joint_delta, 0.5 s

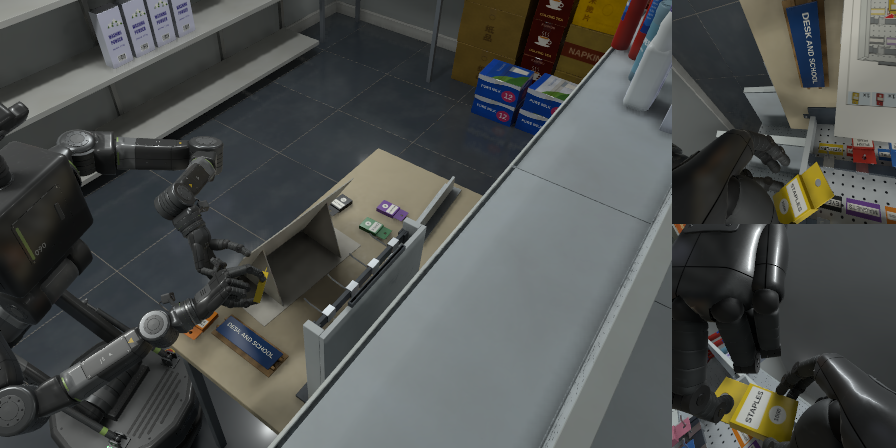R joints 61 30 -61 93 -13 -7 57, 622 19 319, 76 51 -41, 12 51 85, 45, tips 14 17 124, 23 77 125, 6 77 125, -10 43 56, -22 41 51. L joints 76 35 -66 115 43 -72 -86, 561 67 310, 99 -3 -11, 11 56 82, 64, tips 15 -7 124, 24 -86 125, 7 -86 126, -10 -40 66, -21 -39 60. Torso joints 302. Base. Camera 1029 -619 1279, -22 66 -71, 95 32 0

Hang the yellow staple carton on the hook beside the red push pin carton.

R500500500500500500500485t501511498i499494499m500494499r500499500l501499501 L503486480480489525453501t500500500i500500500m500500500r500500500l501500499 B500500500
